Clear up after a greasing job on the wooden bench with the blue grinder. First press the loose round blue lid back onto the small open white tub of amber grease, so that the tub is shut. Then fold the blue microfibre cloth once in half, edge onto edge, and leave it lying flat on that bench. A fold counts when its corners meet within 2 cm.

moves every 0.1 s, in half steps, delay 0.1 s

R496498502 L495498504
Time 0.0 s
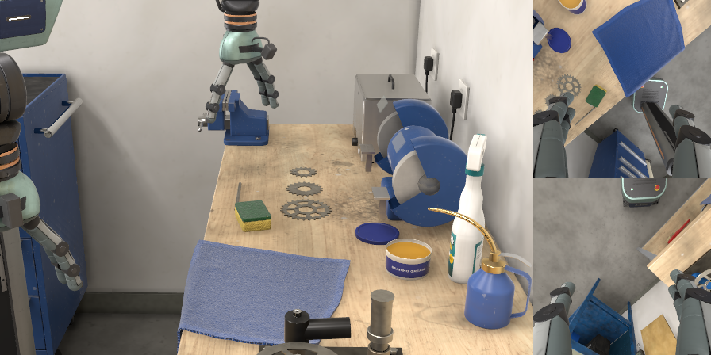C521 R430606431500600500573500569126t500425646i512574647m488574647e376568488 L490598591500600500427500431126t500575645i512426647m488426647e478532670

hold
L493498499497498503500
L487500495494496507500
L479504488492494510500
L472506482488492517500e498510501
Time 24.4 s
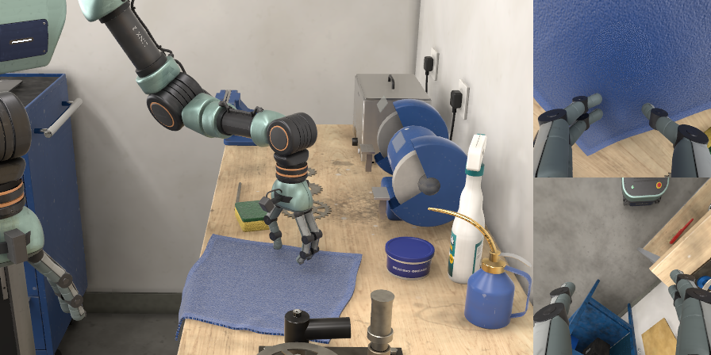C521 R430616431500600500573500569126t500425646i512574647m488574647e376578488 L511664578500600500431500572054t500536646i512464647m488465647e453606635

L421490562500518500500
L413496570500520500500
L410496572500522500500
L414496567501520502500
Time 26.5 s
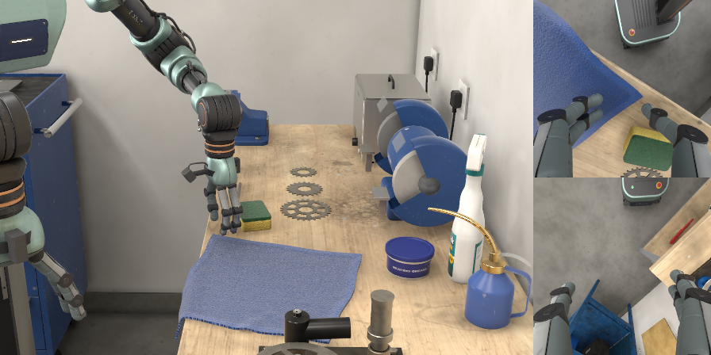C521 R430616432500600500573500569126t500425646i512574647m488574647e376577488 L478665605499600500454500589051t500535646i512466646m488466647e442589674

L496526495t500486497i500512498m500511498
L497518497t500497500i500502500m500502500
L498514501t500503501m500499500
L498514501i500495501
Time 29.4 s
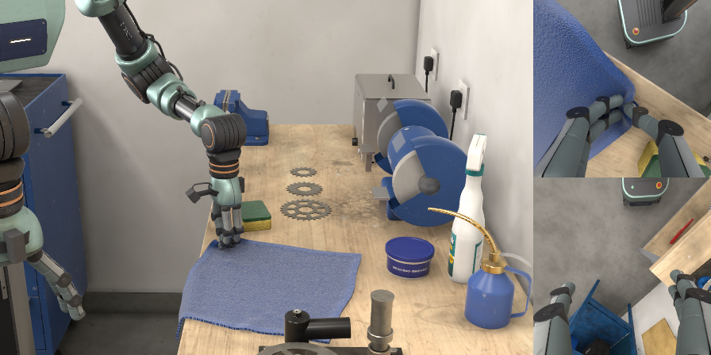C521 R429616431500600500573500569126t500425646i512574647m488574647e376577487 L480672598500600500454500589001t500511646i512494647m488493647e435601663

Li500506500m500505500
Lt500494498i500504498m500504498
L498502505t500484493i500511494m500510495
L497490503500498500500t500475488i500517491m500516491
L500472500t500474486i500519489m500519490
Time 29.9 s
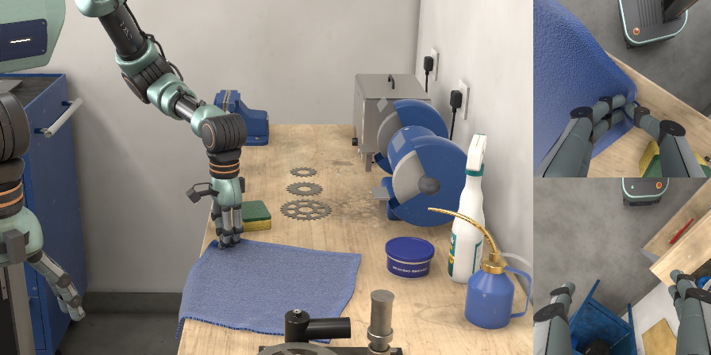C521 R429616431500600500573500569126t500425646i512574647m488574647e376577487 L480672598500600500454500589000t500512646i512496647m488496647e435601663

L507458497500496500500
L514452496500490500500
L527446492500480500500m500518490
L538446492500472500500
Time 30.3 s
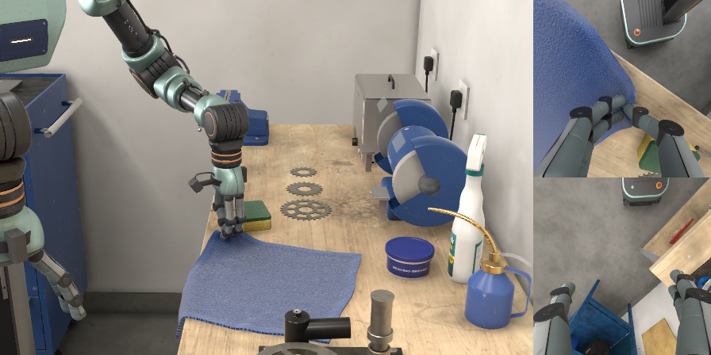C521 R430616431500600500573500569126t500425646i512574647m488574647e376577487 L482665598500600500450500587000t500511646i512496647m488497646e440598665

L542450490500468500500
L540458491500464500500
L540460491500462500500
L542460490500462500500
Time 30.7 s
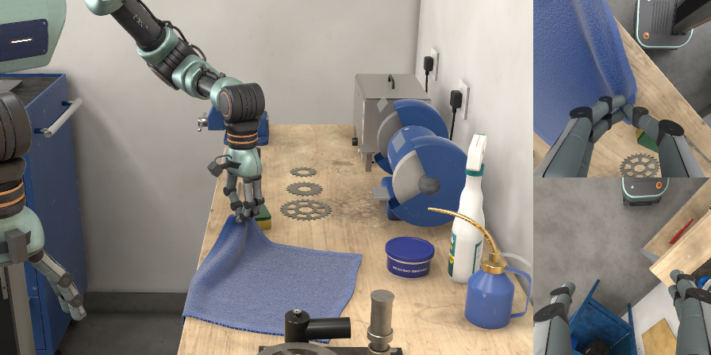C521 R430616431500600500573500569126t500425646i512574647m488574647e376577488 L490655595499600500432500574000t500511646i512496647m488497646e450593665

L540464491500462500500
L538470492499462498500
L536478492501464497500
L536484492502464499500
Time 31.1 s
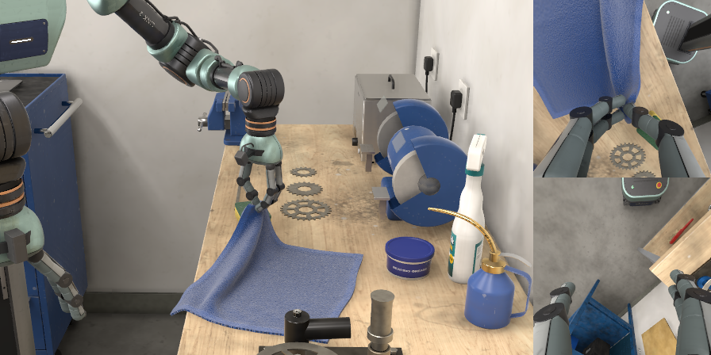C521 R430616431500600500573500569126t500425646i512574647m488574647e376578488 L499648593500600500415500552000t500510645i512497646m488496646e457591661

L535490491500462500500
L535490491500462500500
L533492491499462498500
L533496491499462498500
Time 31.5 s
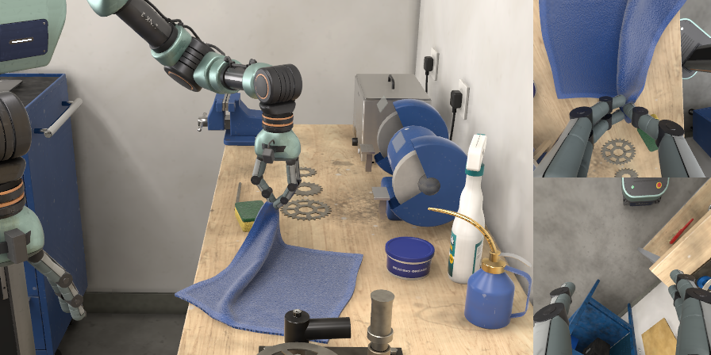C521 R430616431500600500573500569126t500425646i512574647m488574647e376578488 L508646591499600500403499524000t500510645i512497646m488496646e461593654

L536506492500462500500
L540512491500464500500
L539518489501464497500
L539520489501462497500
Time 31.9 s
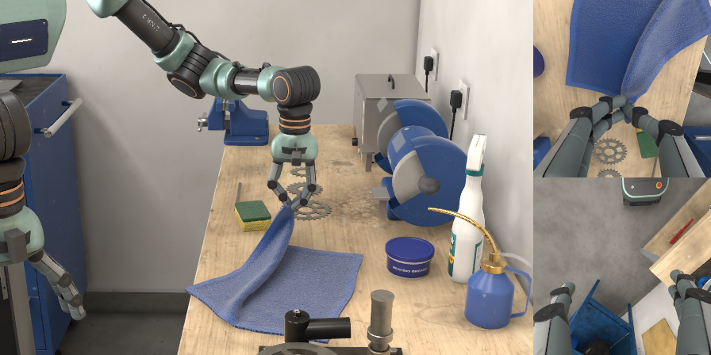C521 R430616431500600500573500569126t500425646i512574647m488574647e376578488 L516647589499600500400499501000t500510645i512497646m488496646e462595648

L539520489500462500500
L540520491499464498500
L540526491499468498500
L540534491499472498500
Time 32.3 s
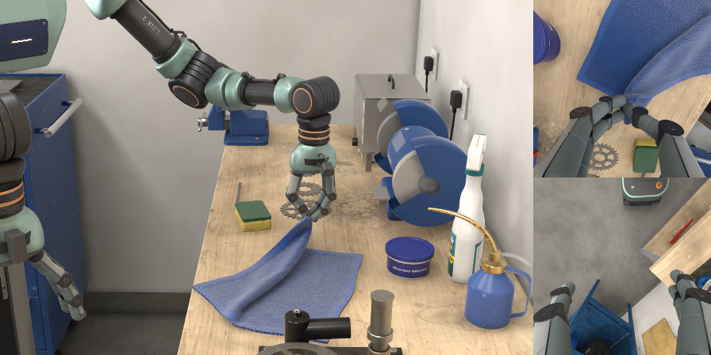C521 R430616431500600500573500569126t500425646i512574647m488574647e376578488 L524652587500600500403500474000t500510645i512497646m488496646e464597639

L540542491500478500500
L535546491502484499500
L533544491501486497500
L530538493499488498500
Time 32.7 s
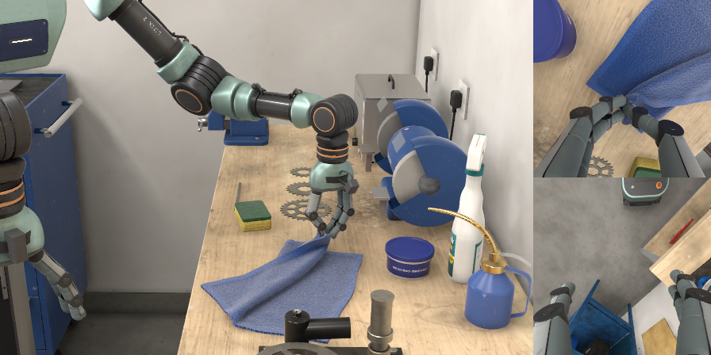C521 R430616431500600500573500569126t500425646i512574647m488574647e376578488 L533661585499600500409499458000t500510645i512497646m488496646e467598629

L516522497
hold
hold
hold
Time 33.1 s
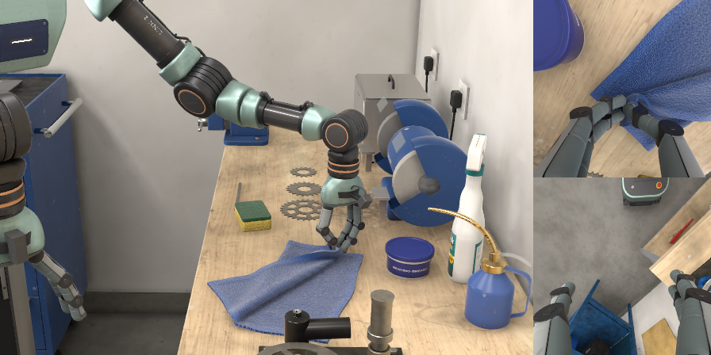C521 R430616431500600500573500569126t500425646i512574647m488574647e376578488 L537667584499600500411499454000t500510645i512497646m488496646e468597623

hold
L500498500t500477487i500518490
L501498502t500486492i500508495m500508495
L502496504t500506498i500488499m500489499
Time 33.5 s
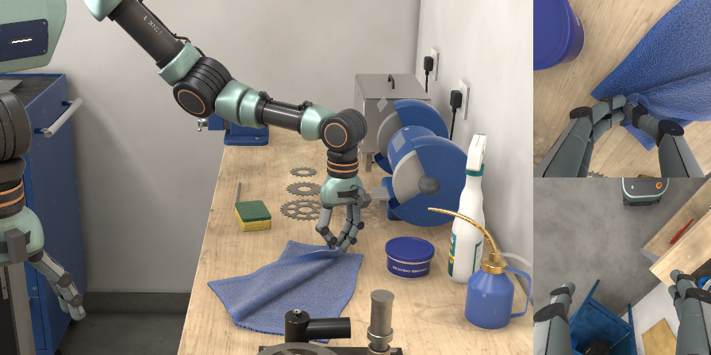C521 R430616431500600500573500569126t500425646i512574647m488574647e376578488 L537666584500600500411500454000t500510645i512497646m488496646e468597623

L502496505t500519500i500479500m500478500
L503494503t500523501i500479501m500478501
L503490503i500478501m500479501
L501474502t500508500i500488500m500489500
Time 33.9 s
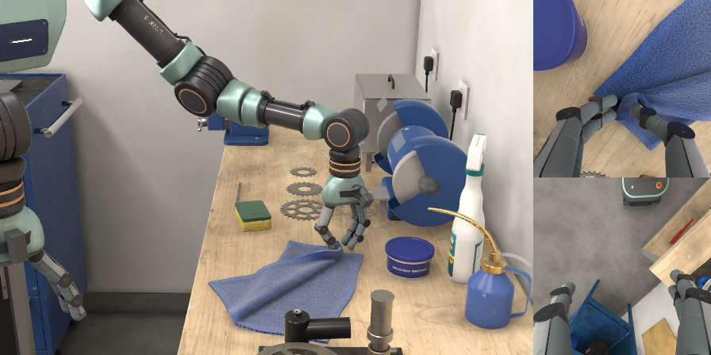C521 R430616431500600500573500569126t500425646i512574647m488574647e376578488 L539666584500600500411500454026t500524645i512481646m488480646e469596623

L496456502i500494500m500495500
L485444496t500499500
L468446488
L443458475
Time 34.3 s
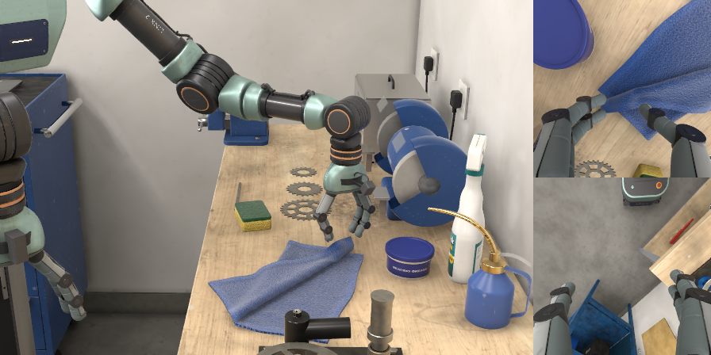C521 R430616431500600500573500569126t500425646i512574647m488574647e376578488 L538659584500600500411500454044t500532645i512470646m488470646e469596626

L422470463
L412482456500508500500
L413488454500518500500
L427498461500528500500
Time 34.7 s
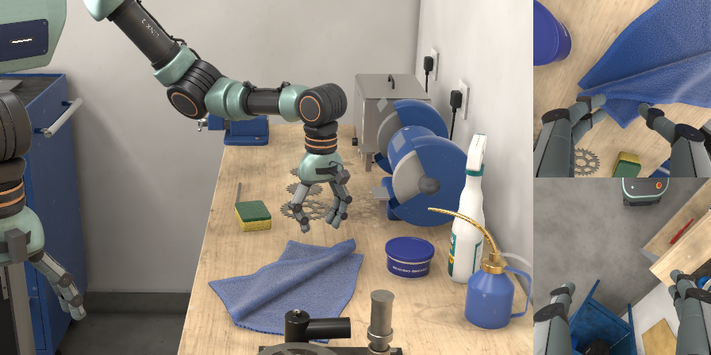C521 R430616432500600500573500569126t500425646i512574647m488574647e376578488 L524652577500600500410500455044t500531645i512470646m488470647e463601629

L443502466500534500500
L452506471500536500500
L451506469497536499500
L451506469497536497500
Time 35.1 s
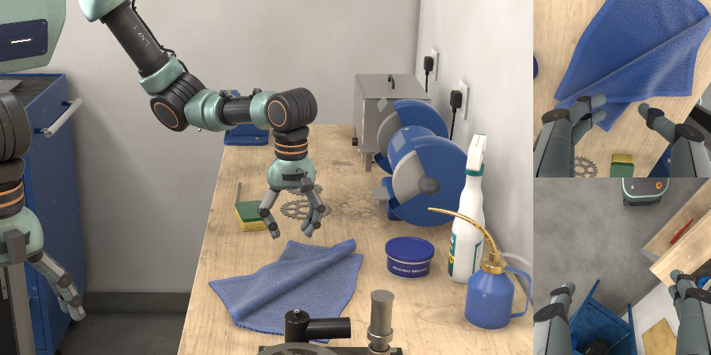C521 R430616431500600500573500569126t500425646i512574647m488574647e376578488 L512653570501600500403501476044t500531645i512470646m488470647e455606626

L452504471496536495500
L452506471498536495500
L452506471498536495500
L451506469498536495500
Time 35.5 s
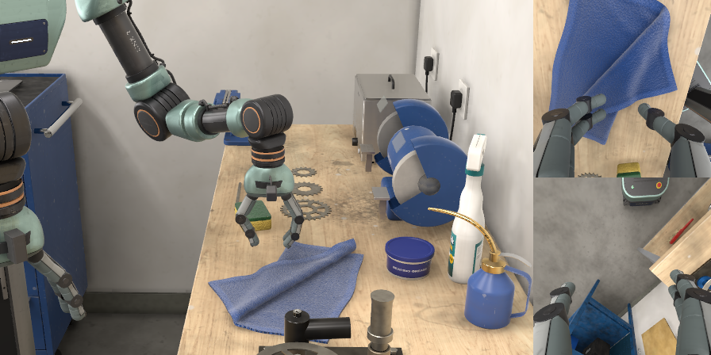C521 R430616431500600500573500569126t500425646i512574647m488574647e376578488 L502654563503600497400503502044t500531645i512470646m488470647e447611623

L452506471498536496500
L445514476503532501500
L440520483506530504500
L444526497507518506500
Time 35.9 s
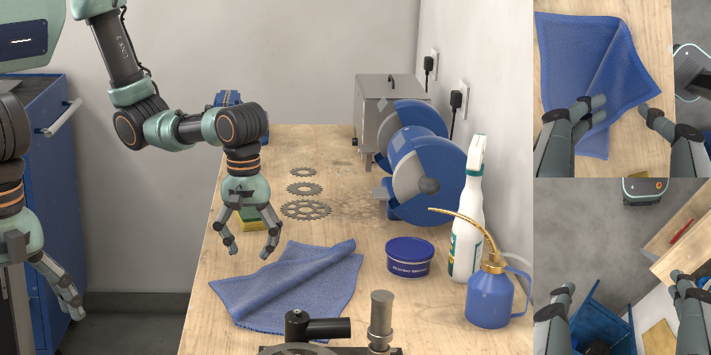C521 R430616431500600500573500569126t500425646i512574647m488574647e376578488 L491656557504600495404506528044t500531645i512470646m488470647e436614618

L455528507508506507500
L474518510
hold
L499498503500500500500
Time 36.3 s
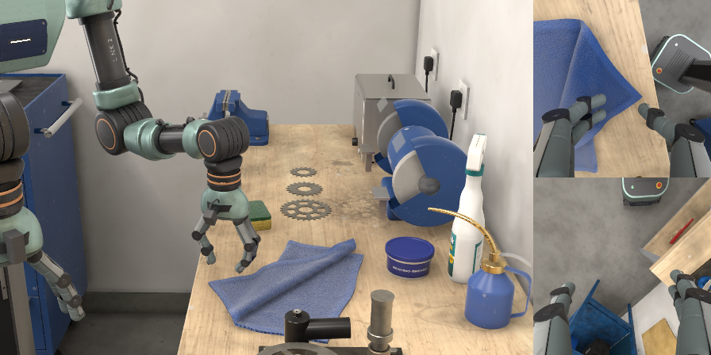C521 R429616431500600500573500569126t500425646i512574647m488574647e376578488 L482662557500600500407500536044t500531645i512470646m488470647e429616615

hold
L500500500
L503514501
L504530500500502500500
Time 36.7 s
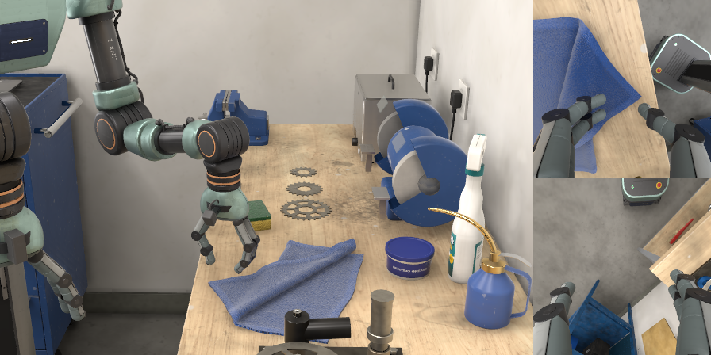C521 R430616431500600500573500569126t500425646i512574647m488574647e376578488 L482662558500600500407500536044t500531645i512470646m488470647e429616615

L505536502
L504532500
L503524501
L500518500
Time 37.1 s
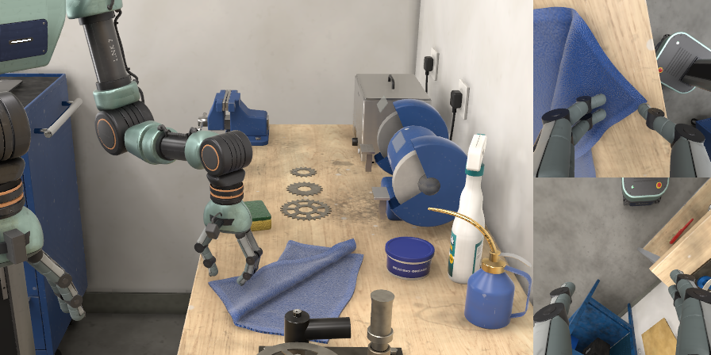C521 R430616431500600500573500569126t500425646i512574647m488574647e376578488 L483669557500600500407500537044t500531645i512470646m488470647e429616615

L498514501
L498514501
L499508503
hold
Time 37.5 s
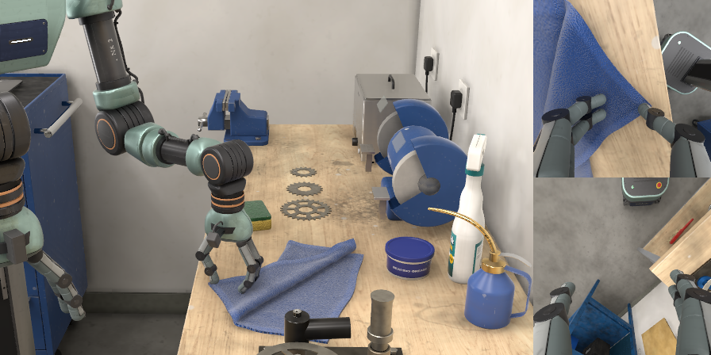C521 R429616431500600500573500569126t500425646i512574647m488574647e376578488 L484672557500600500407500537043t500531645i512470646m488470646e429616615

hold
hold
L501504502t500496500i500504500m500504500
L503504501
L504504500t500495500i500504500m500504500
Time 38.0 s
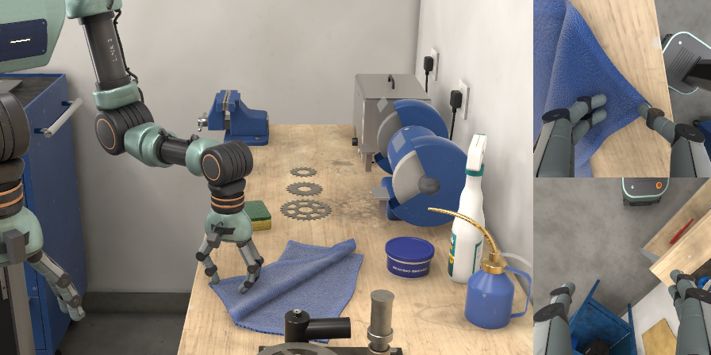C521 R429616431500600500573500569126t500425646i512574647m488574647e376578488 L484672557500600500407500537042t500531645i512471646m488471646e429616615

L504504500t500495500i500504500m500504500
L504504500i500504500m500504500
L504504500t500496500i500504500m500504500
L504504500t500496501i500504501m500504501
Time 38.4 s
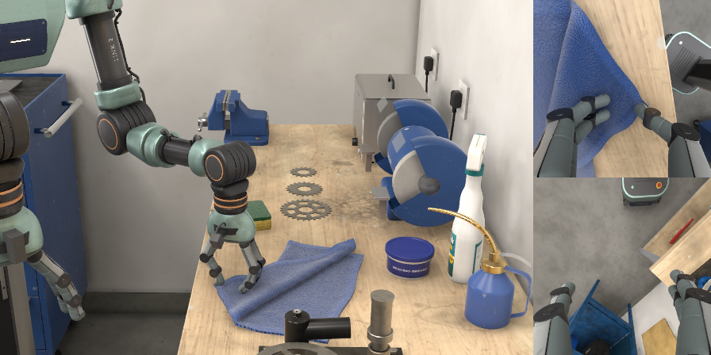C521 R429616431500600500573500569126t500425646i512574647m488574647e376577488 L485672557500600500407500537032t500525645i512476646m488476646e430615614

L504504500t500496501i500504501
L504504500t500495500i500504501m500503501
L504504500t500494499i500505500m500504500
L504504500t500494499i500505500m500504500
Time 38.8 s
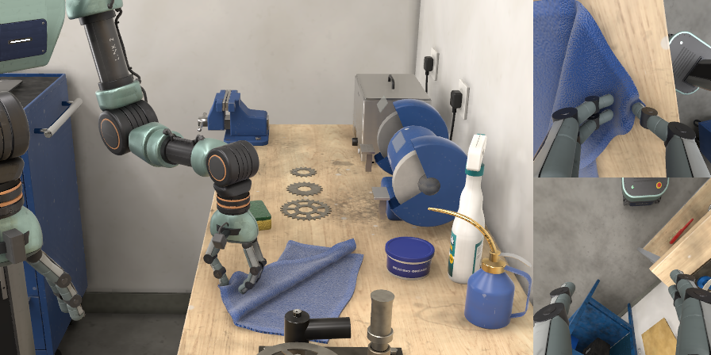C521 R429616431500600500573500569126t500425646i512574647m488574647e376577488 L486672556500600500407500537024t500522646i512481647m488481646e431615614

L504504500t500495500i500505500m500504500
L504504500t500496500i500504500m500504500
L504504500t500496501i500504501m500503501
L504504500t500496500i500504500m500503501
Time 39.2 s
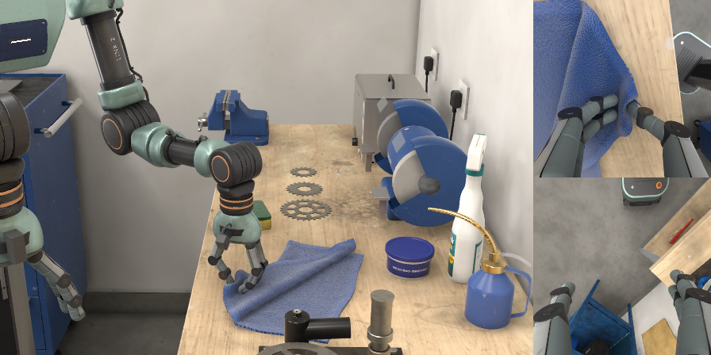C521 R429616431500600500573500569126t500425646i512574647m488574647e376577488 L488672556500600500407500537012t500516645i512487646m488486646e432615613

L504504500t500496500i500504500m500503501
Lt500495500i500505500m500504500
Lt500495500m500504500
Lt500495500i500504500m500504500
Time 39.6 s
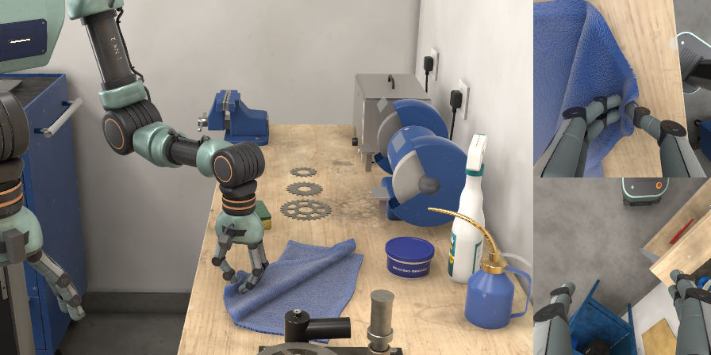C521 R429616431500600500573500569126t500425646i512574647m488574647e376578488 L489672555500600500407500537004t500512645i512491646m488491646e434615613

Lt500500499i500505500m500504500
Lt500500499i500506500m500505500
Li500506499m500506499
Lm500506500
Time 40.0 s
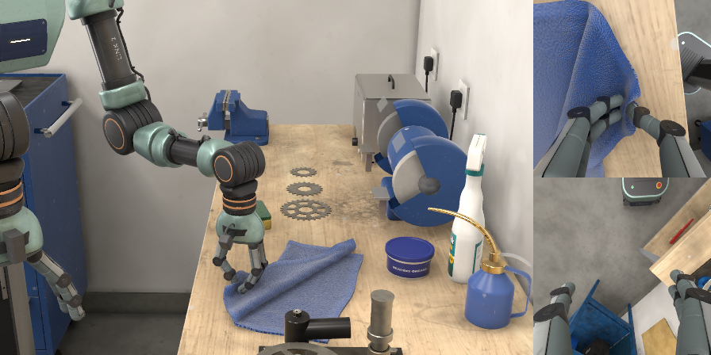C521 R429616431500600500573500569126t500425646i512574647m488574647e376577488 L489672555500600500407500537002t500513646i512494647m488494647e434615613

Li500501499m500506499
L495498504t500490496i500508497m500507497
L495482504t500481491i500515493m500513493
L498464501500500500500t500474486i500521489m500518489
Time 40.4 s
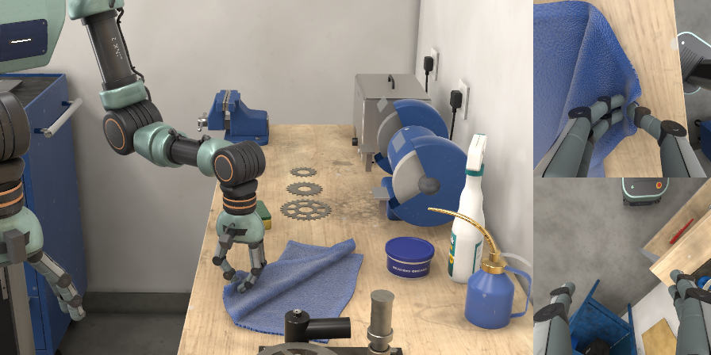C521 R429616431500600500573500569126t500425646i512574647m488574647e376578488 L489672555500600500407500537001t500513646i512495647m488496647e434615613

L500450500497500499500
L502444499497504497500
L505440498496514495500
L512440492495524494500
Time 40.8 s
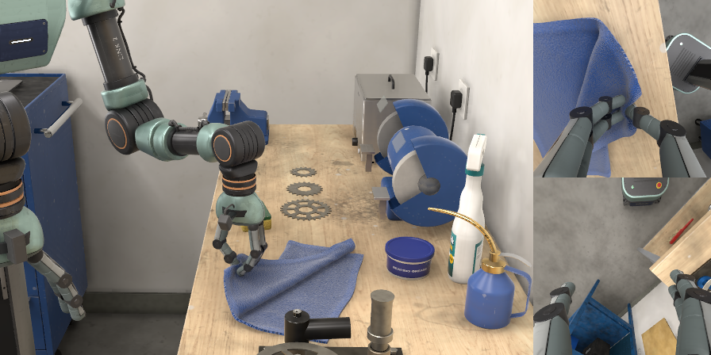C521 R430616431500600500573500569126t500425646i512574647m488574647e376578488 L490662555501600498408502539000t500512645i512497647m488496646e434615614

L518448487495532494500
L520458486497536493500
L522460486497538493500
L524464480499538494500
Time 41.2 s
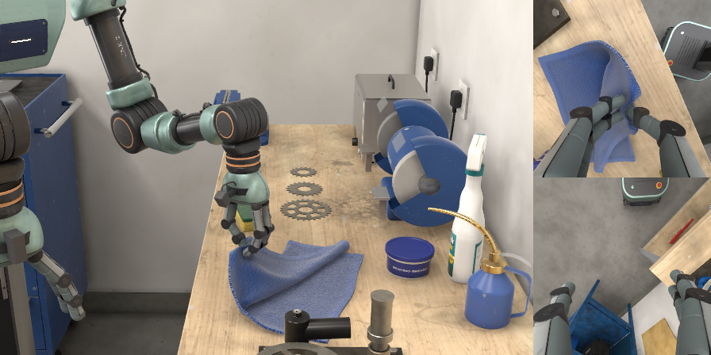C521 R430616431500600500573500569126t500425646i512574647m488574647e376578488 L494651552506600494420508559000t500511645i512496647m488496646e438614613

L528470474500538496500i500519490
L529478467502538499500
L534482463504538500500
L535494460507538501500
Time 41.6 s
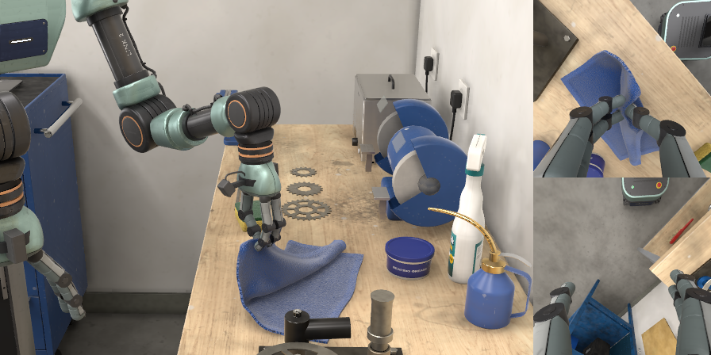C521 R430616431500600500573500569126t500425646i512574647m488574647e376578488 L500646546506600493439509579000t500511645i512496647m488497646e443611607

L537508461508538503500m500517491
L535520462509536505500
L537524461507536506500
L534528463503532503500
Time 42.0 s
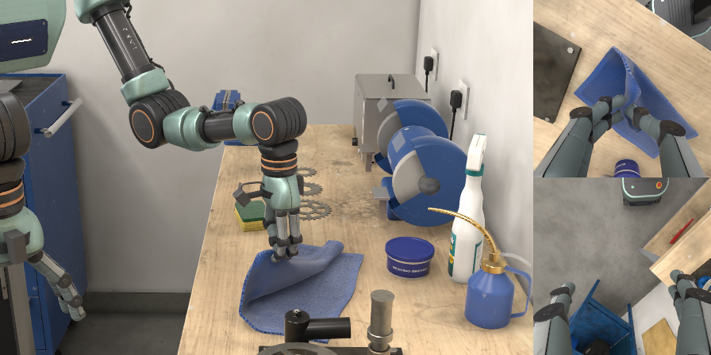C521 R430616431500600500573500569126t500425646i512574647m488574647e376578488 L508649538501600499462502593000t500511645i512496647m488497646e450605595

L531534466503528501500
L524540471502522499500
L521546473500518500500
L518546477500514500500
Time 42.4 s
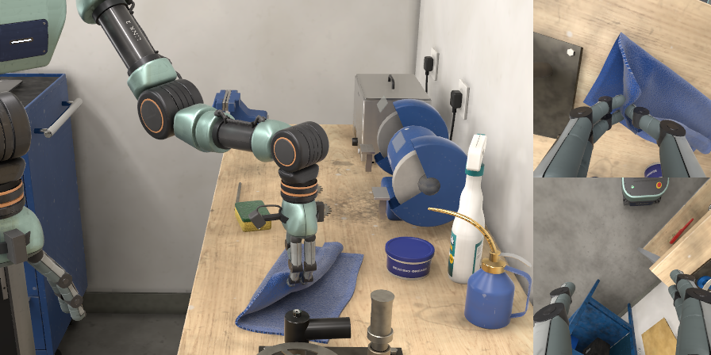C521 R430616431500600500573500569126t500425646i512574647m488574647e376578488 L514657530500600501480499598000t500511645i512496647m488497646e456597586

L519546478499512498500
L515534484499508498500
L506516493
hold
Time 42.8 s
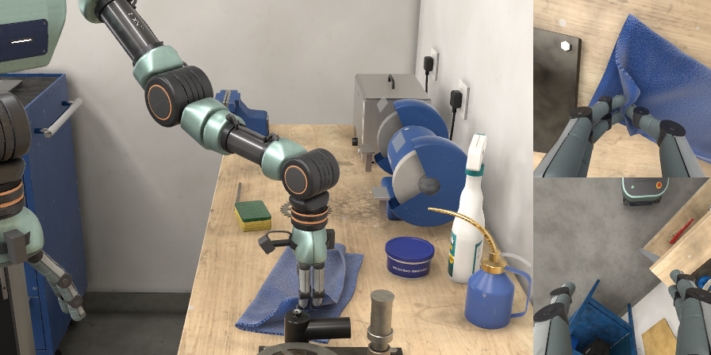C521 R430616431500600500573500569126t500425646i512574647m488574647e376578488 L518666526500600501488499599000t500511645i512496647m488497646e461589579

hold
hold
hold
Lt500477488
Lt500484491i500511493m500509494
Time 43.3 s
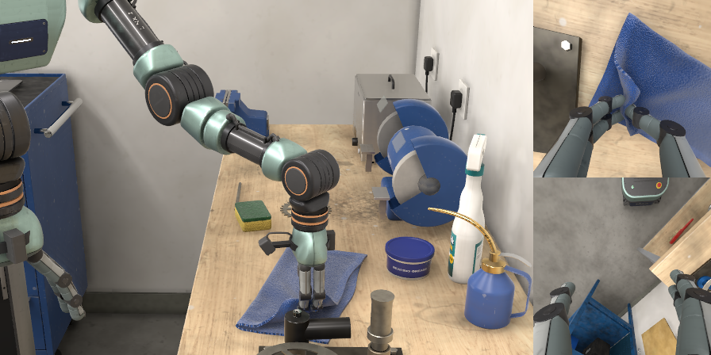C521 R430616431500600500573500569126t500425646i512574647m488574647e376578488 L518666526500600500488500599000t500511645i512496647m488497646e461589579

Lt500500498i500494498m500493499
Lt500513501i500482500m500481501
Lt500516501i500479500m500479501
Lt500516502i500481501m500481501
L497498503t500507500i500491500m500491500
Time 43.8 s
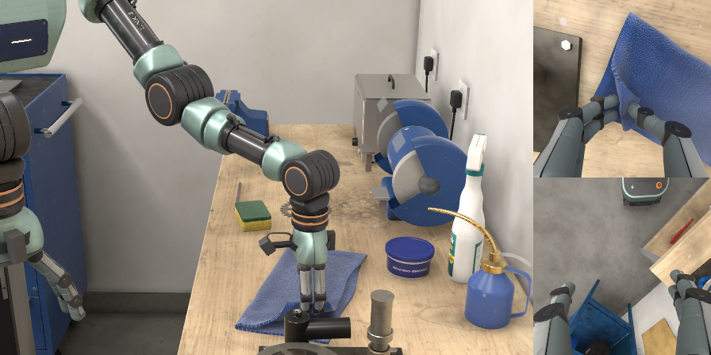C521 R430616431500600500573500569126t500425646i512574647m488574647e376578488 L518666526500600500488500599019t500520645i512484646m488483646e461589579

Lt500502500m500497500
Lm500501500
hold
Lt500499500
hold
L497494503
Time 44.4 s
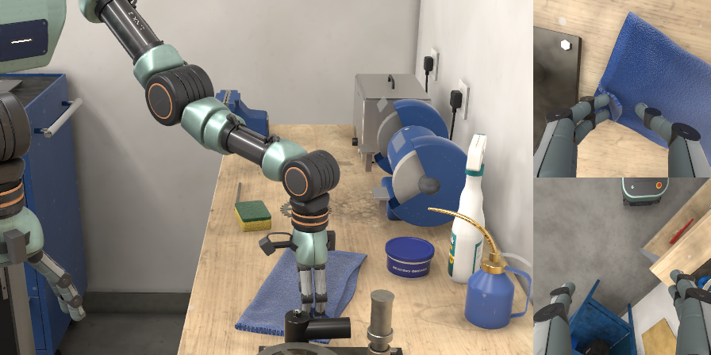C521 R430616431500600500573500569126t500425646i512574647m488574647e376578488 L518666526500600500488500599035t500526645i512475646m488475646e461589579

L497492503
L496490502
L496476502
L495458502
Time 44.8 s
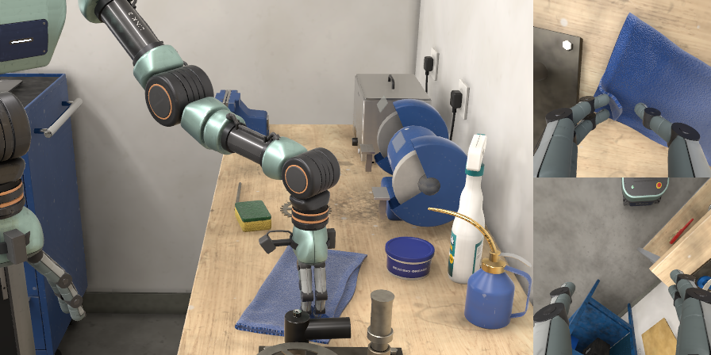C521 R430616431500600500573500569126t500425646i512574647m488574647e376578488 L518665526500600500488500599034t500526645i512475646m488475646e461589579

L488446503497500499500
L479444503497500497500
L460450505493500494500
L443456504490500492500
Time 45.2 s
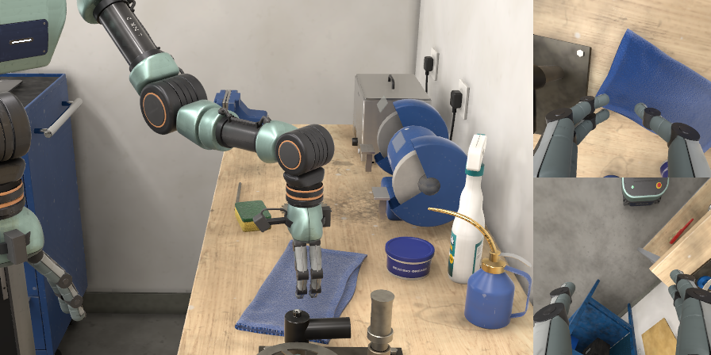C521 R430616431500600500573500569126t500425646i512574647m488574647e376578488 L516654526502600498488502599034t500526645i512475646m488475646e458594582

L426458505489500490500
L413454507487500486500
L404452506484500485500
L404450506484500485500
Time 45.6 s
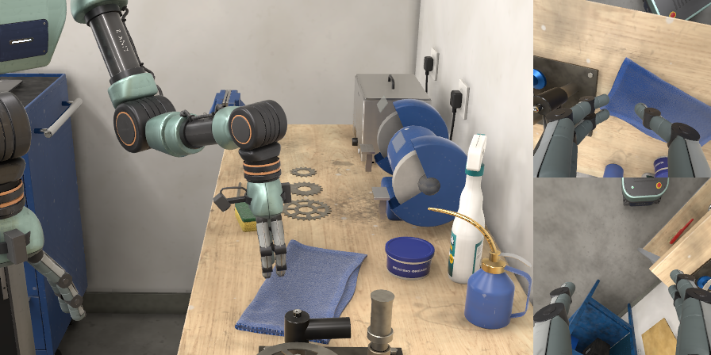C521 R430616431500600500573500569126t500425646i512574647m488574647e376578488 L500645527510599489489512599034t500526645i512475646m488475646e444605589

L418456504488500488500
L451474503492500493500
L481490502
hold
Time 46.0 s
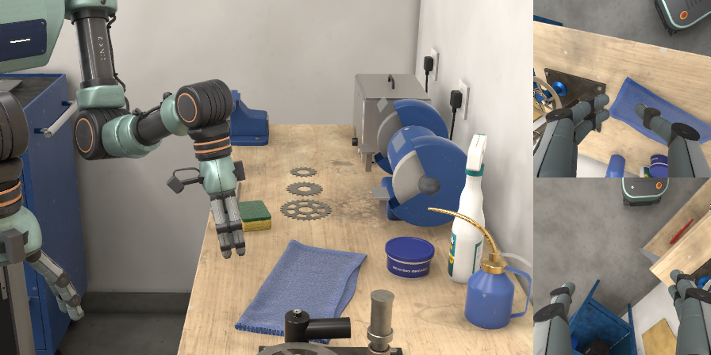C521 R429616431500600500573500569126t500425646i512574647m488574647e376578488 L486638527518597481490521597034t500526645i512475646m488475646e424611591

hold
hold
hold
hold
